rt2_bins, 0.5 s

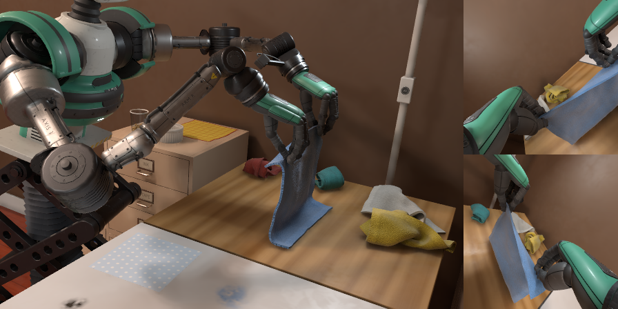R 588 -114 363, 13 4 -99, 93 33 14, 0, tips 15 49 121, 21 55 125, 4 54 124, -13 51 122, -28 52 110. L 637 71 372, 19 -7 -98, -90 40 -20, 0, tips 15 -39 125, 21 -52 126, 4 -51 126, -12 -47 121, -27 -49 109. Base. Camera 694 -1023 670, -22 92 -33, 97 25 7

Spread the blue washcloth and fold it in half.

0 93 138 92 126 132 125 255 128 128 128 128 128 128 128 128 128 128 128 128 128 128 128 92 138 91 123 115 127 254 128 128 128 128 128 128 128 128 128 128 128 128 128 128 128 128 128 128
